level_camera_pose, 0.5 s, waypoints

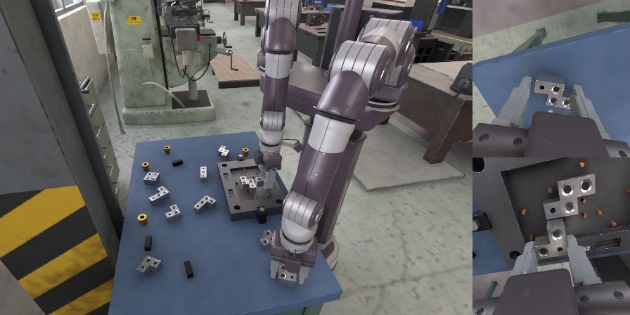R 112 575 688, 1 100 -1, -21 1 98, 43. L 136 601 367, 0 100 0, -98 0 21, 56. Base. Camera 649, 1 58 82, 100 -2 0
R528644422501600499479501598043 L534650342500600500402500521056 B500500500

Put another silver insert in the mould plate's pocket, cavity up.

R527647422501600499479501598033
